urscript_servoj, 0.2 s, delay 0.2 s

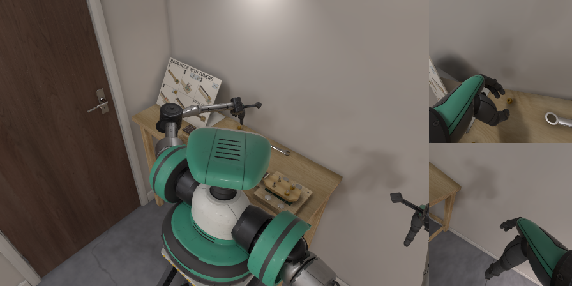R joints 96 103 -69 114 90 -71 12, 423 -458 1087, 1 -1 -100, 100 1 1, 96, tips 15 -11 123, 24 105 124, 6 105 125, -10 40 66, -21 39 59. L joints 103 56 -105 81 52 -61 82, 661 404 958, 18 0 -98, -73 -67 -13, 34, tips 15 -22 124, 24 -71 125, 6 -71 125, -10 -40 66, -21 -39 59. Torso joints 249. Base. Camera -373 -349 1890, 56 51 -65, 67 -74 0
servoj([1.6680, 1.7929, -1.2114, 1.9890, 1.5760, -1.2399, 0.2107]) # right
rq_move(0) # right
set_thumb([0.015, -0.011, 0.123]) # right
set_index([0.024, 0.105, 0.124]) # right
set_middle([0.006, 0.105, 0.125]) # right
set_ring([-0.010, 0.040, 0.066]) # right
set_little([-0.021, 0.039, 0.059]) # right
servoj([1.8008, 0.9819, -1.8250, 1.4050, 0.9073, -1.0710, 1.4345]) # left
rq_move(166) # left
set_thumb([0.015, -0.022, 0.124]) # left
set_index([0.024, -0.071, 0.125]) # left
set_middle([0.006, -0.071, 0.125]) # left
set_ring([-0.010, -0.040, 0.066]) # left
set_little([-0.021, -0.039, 0.059]) # left
set_torso([0.249])
set_base([0.000, 0.000, 0.0000])

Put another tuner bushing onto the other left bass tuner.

servoj([1.6681, 1.7950, -1.2119, 1.9900, 1.5775, -1.2391, 0.2098]) # right
set_thumb([0.015, -0.012, 0.123]) # right
set_index([0.023, 0.106, 0.124]) # right
set_middle([0.006, 0.106, 0.125]) # right
servoj([1.7236, 0.8647, -1.8176, 1.1797, 0.9095, -1.1094, 1.5817]) # left
set_base([0.000, 0.000, 0.0004])
